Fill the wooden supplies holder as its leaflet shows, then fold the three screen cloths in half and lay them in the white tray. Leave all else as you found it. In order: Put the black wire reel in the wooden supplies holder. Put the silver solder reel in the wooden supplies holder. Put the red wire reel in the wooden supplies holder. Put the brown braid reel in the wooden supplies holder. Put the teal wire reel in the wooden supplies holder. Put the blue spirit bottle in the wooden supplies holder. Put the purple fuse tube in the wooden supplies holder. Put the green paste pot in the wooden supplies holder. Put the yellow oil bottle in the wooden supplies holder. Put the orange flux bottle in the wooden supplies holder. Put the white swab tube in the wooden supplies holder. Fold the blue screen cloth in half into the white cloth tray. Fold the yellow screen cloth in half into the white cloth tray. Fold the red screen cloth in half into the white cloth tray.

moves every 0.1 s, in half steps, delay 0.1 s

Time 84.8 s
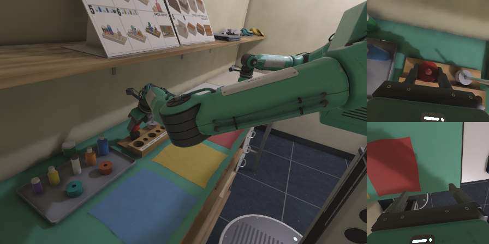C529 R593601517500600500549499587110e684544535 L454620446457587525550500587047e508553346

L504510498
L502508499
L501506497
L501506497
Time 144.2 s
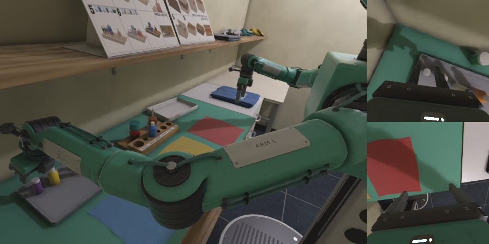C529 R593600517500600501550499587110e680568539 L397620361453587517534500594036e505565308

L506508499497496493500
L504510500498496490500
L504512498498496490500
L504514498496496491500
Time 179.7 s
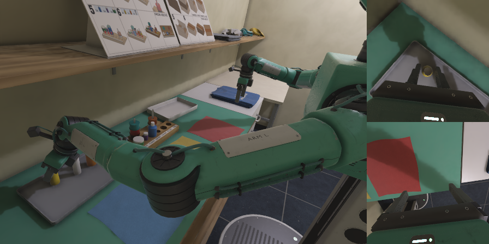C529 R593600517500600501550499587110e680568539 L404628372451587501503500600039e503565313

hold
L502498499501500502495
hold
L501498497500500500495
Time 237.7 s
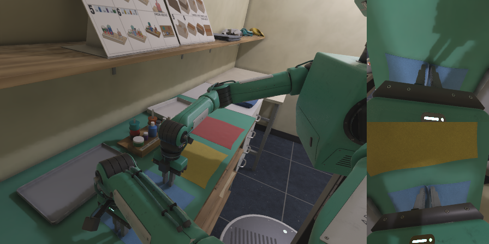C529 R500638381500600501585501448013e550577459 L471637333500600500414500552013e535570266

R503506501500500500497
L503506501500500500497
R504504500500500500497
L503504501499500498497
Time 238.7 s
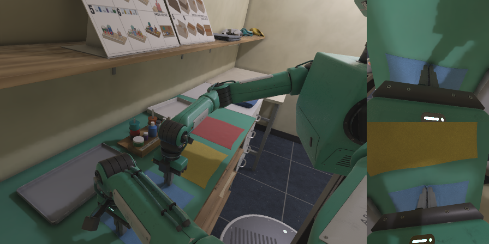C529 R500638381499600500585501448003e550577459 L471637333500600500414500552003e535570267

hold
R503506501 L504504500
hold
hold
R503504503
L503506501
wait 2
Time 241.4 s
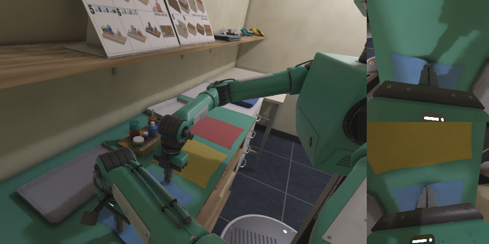C529 R500633381500600500586500448002e549575460 L472632333500600500415500552002e535568266

R503464501 L503466501
R501464502 L503462501
R501464502 L503462501
R503464501 L501462502
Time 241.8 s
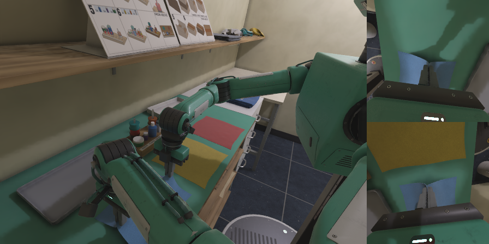C529 R500626381500600500586500448002e548572460 L472626333500600500415500552002e535566265

R503462501 L501462502
R503462501 L501462502
R503462501 L503462501
R503462501 L503462501
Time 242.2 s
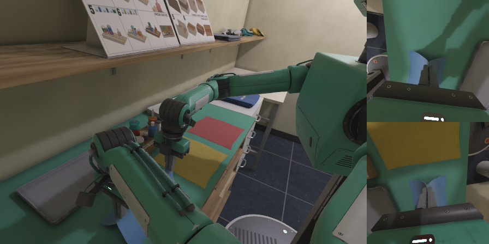C529 R500620381500600500586500448002e547568461 L471619333500600500415500552002e534564265

R503462501 L503462501
R503464501 L501462502
R501464502 L501462502
R501468502 L503466501
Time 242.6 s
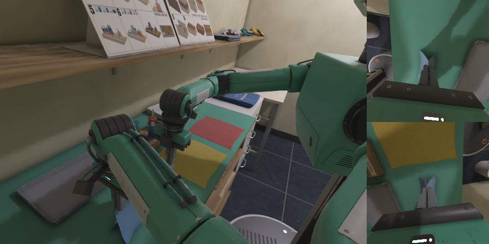C529 R500612380500600500586500448002e546564461 L471611333500600500415500552002e534561265

R503472501 L503472501e495484502
R503478501 L503478501
R503482501 L503482501
hold
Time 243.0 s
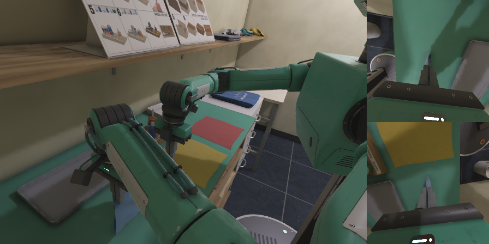C529 R500606380500600500586500448002e546561461 L471605333500600500415500552002e533558264

hold
hold
hold
hold
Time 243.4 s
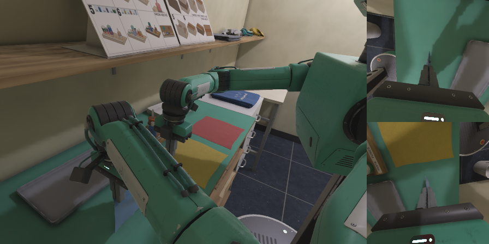C529 R500605380500600500586500448002e546560461 L472604333500600500415500552002e533558264

hold
hold
hold
hold
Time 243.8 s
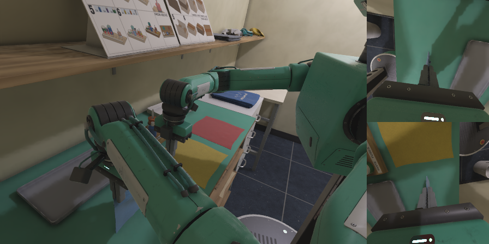C529 R500605380500600500586500448002e546560461 L472604333500600500415500552002e533558264

hold
hold
hold
hold
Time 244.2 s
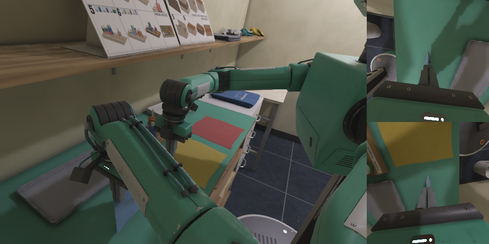C529 R500605380500600500586500448002e546560461 L472604333500600500415500552002e533558264

hold
hold
hold
hold
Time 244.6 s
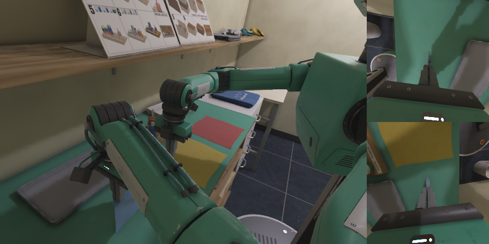C529 R500605380500600500586500448002e546560461 L472604333500600500415500552002e533558264

hold
hold
hold
hold
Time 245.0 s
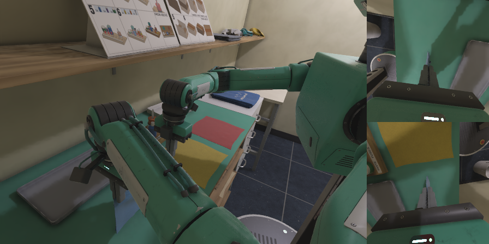C529 R500605380500600500586500448002e546560461 L472604333500600500415500552002e533558264

hold
R503496503
R505496506 L505496506500498500500
R508498512499498498500 L508496512500496500500
R509498520499496498500 L513496518500496500500
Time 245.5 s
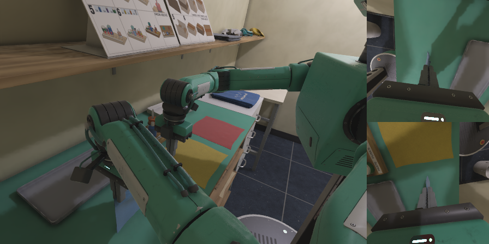C529 R500605381500600500586500448002e546560461 L472604333500600500414500552002e533558264

R511498526 L517498523500496500500
R514498531500496500500 L521498528500496500500
R516498537500494500500 L525496532500496500500
R520498544500494500500 L528496538500494500500
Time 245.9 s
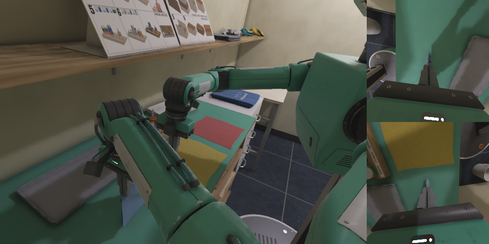C529 R502605386501600500587499451002e547561466 L475604338501600500413501549002e532559266

R522498549500494500500e514512546 L532498543500494500500
R523498556500494500500 L535498550500492500500
R525498561500492500500 L540496556500492500500
R528498567500490500500 L545496561500492500500
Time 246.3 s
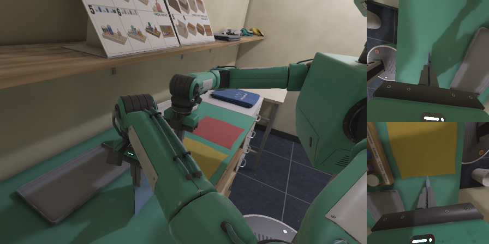C529 R506605397500600500589500455002e550563476 L482604348501600500410501545002e531560269

R529498570500490500500 L547498562500490500500
R530498572500490500500 L548498564500490500500
R530498572500490500500 L547496567502490499500
R530498572500490500500 L547496567500490500500e478506543
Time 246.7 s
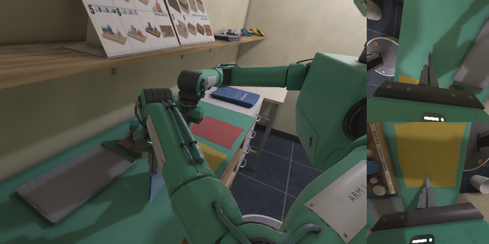C529 R512605411500600500592500461002e555563490 L491604360500600500408500539002e527562275

R530498572500490500500 L547498567500490500500e477504546
R530498568500492500500 L546498563500492500500
R528498562500492500500 L541498558500492500500
R523496556502492499500 L538496551500492500500
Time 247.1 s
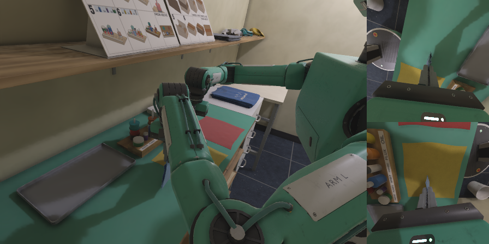C529 R518605425500600499595500467002e563563503 L500604373500600500405500532002e523564283

R520498550502492499500 L536498545500492500500
R520498544500494500500 L531498541502494499500
R517498538500496500500 L527498536502496499500
R514498531500496500500 L522498530500496500500
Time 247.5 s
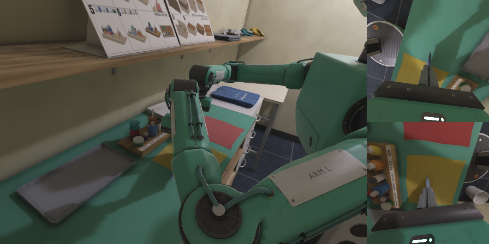C529 R522605435500600500596500472002e570562512 L507604383501600500404500528002e520565291

R513498525500496500500 L518498525500496500500
R511500519 L514498518500496500500
R508498512500498500500 L512498512
L507498506
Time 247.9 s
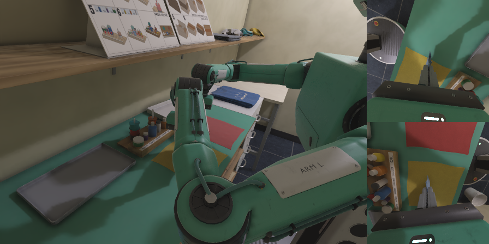C529 R524605440500600500597500474002e575562517 L510604387501600500403501525002e518566296

R503498501
hold
L502498499
hold
hold
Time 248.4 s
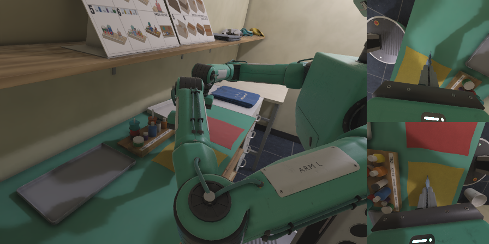C529 R525605441500600500597500474002e575562517 L510603388501600500403501525002e518566297

hold
R501500497 L502500499
hold
hold
hold
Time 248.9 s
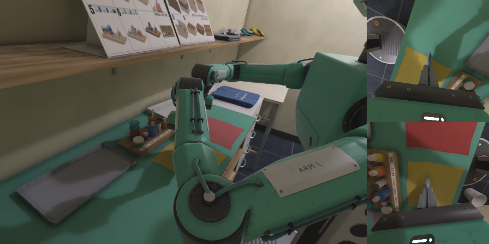C529 R525605440500600500597500474002e575562517 L510604388501600500403501525002e518567297

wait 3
B500497498
B498488491
L503498501 B495474480
B493460469
B491448460
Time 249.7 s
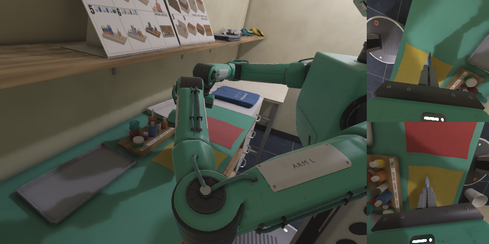C529 R528605446501600501596500472002e581562523 L512604394501600501404501528002e518567305

B489441454
B488438452
B488439453
B489444456
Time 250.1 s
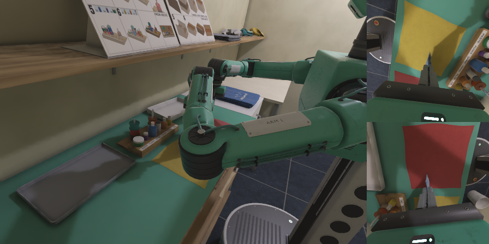C529 R548605484500600499592500460002e610562551 L526604434501600500408501539002e520567342

B491453462
B494465471
R498498495 B496479483
hold
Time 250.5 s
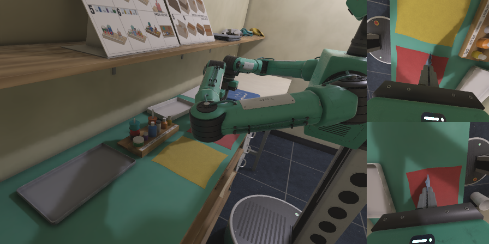C529 R569605512500600499587500450002e637562572 L542603465500600499413501549002e526567374

hold
hold
hold
hold
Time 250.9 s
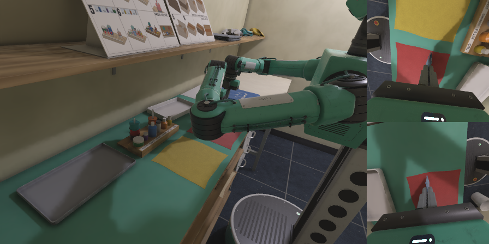C529 R571605513500600500586500450002e640562574 L543604466501600500413501550002e526567377

hold
hold
hold
hold
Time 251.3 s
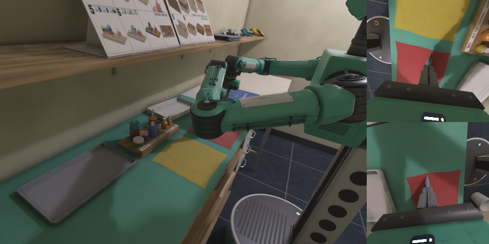C529 R571605514500600500586500449002e641562574 L543604467501600500413501550002e526567377

hold
hold
R499498503501502502500 L498498501501502502500
R495496504503502503500 L494500505502504504500
R492496508504502505500 L489500509503502507500
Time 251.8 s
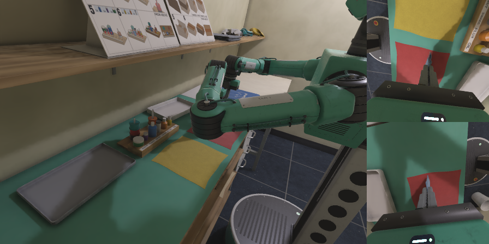C529 R571605514500600500586500449002e640562574 L543604467500600500414500551002e526567377

R489496509506502508500 L485498511506502508500
R484496514507502510500 L482496514507502510500
R481496515508502512500 L477496517508502512500
R478496519508504514500 L472496521509504516500
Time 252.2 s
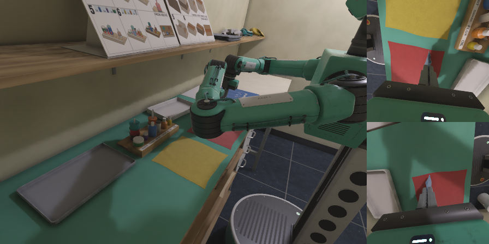C529 R568604516495600504585506448002e640561574 L540604469495600504415494552002e526566378

R475494522512504517500 L467496524512504517500
R471494524513504518500 L464496527513504518500
R468494525513504520500 L461496531513504518500
R466494526513504520500 L457494532513504520500
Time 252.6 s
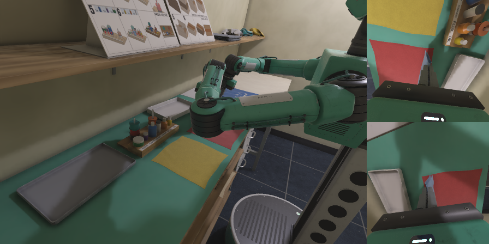C529 R562604521483598512582521447002e641560575 L532603475483598512418479553002e526565378

R464492527513504520500 L458494534514504522500
R465494529513504520500 L457492532514506522500
R465494529514506522500 L457492532514506522500
R467494528514506522500 L457492532514504522500
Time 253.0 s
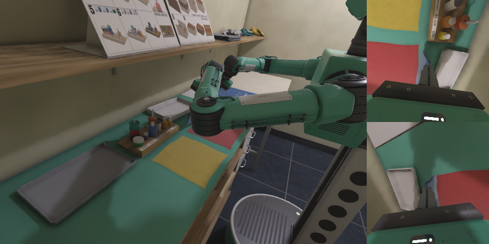C529 R554603528470593522576538447002e641560575 L523602483469593522424462553002e526565379

R466492526514504522500 L460494533514504522500
R465494529513504520500 L457492532513504520500
R463494530513504518500 L456492533513504518500
R457494532509502516500 L453492536511504515500
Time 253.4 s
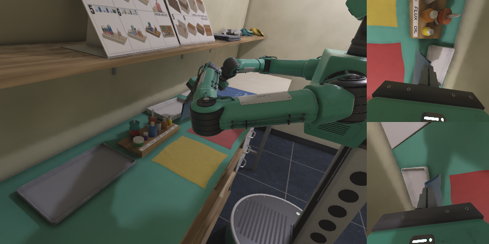C529 R547602534458585532568553449002e641560575 L514601490457585532432447551002e526566380

R453494536508502512500 L451494537509502511500e499494522
R450496540507500510500 L447494539507500510500e500494529
R447496539506500508500 L445494540506500508500
R446496542505500506500 L447498539504500505500
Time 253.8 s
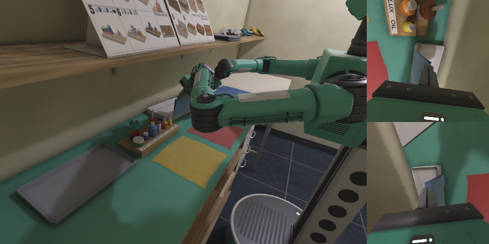C529 R536601542452579537563561452002e640560574 L503600498451579537437439548002e526565384

R446498542 L448496541504500505500
R446498542502500504500 L445498540
R447498539502500504500 L447498539502500504500
R449500538 L449500538502500504500
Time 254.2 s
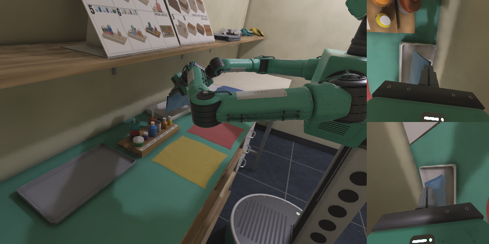C529 R525601551450577539561563453002e636560572 L491600507450577539438437547002e527565392

R452502535 L452500535
R457502532 L457502532
R462500528 L462500528
R469500525 L469500523
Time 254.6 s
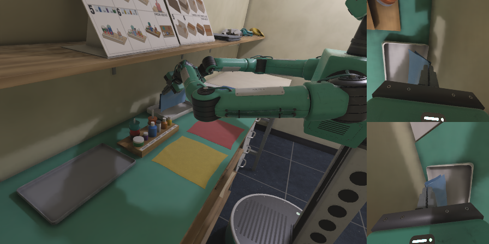C529 R515602558450577539561564453002e631559569 L481601515449577539439436547002e528564401

R474500520 L473500519
R479498516 L479500516
R482498514501500502500 L480498513
R483500512 L483498512
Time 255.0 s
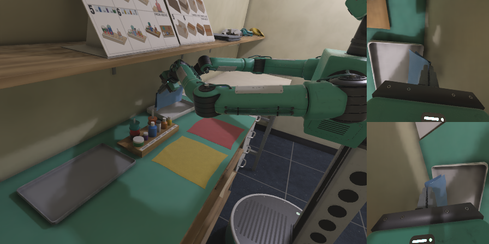C529 R509602563449577539561564453002e627559566 L476602519449577539439436547002e530564407

R483500512 L483498512
R483498512 L483500512
R484498514 L485500511
R483500512 L485500511
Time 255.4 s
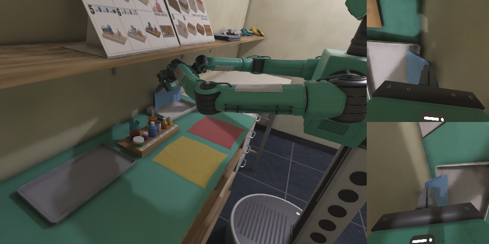C529 R505603566449577539561564453002e625559565 L472602522449577539439436547002e531563412

R485500511 L483498512
R487498510 L487498510
R491498509 L490498507
hold
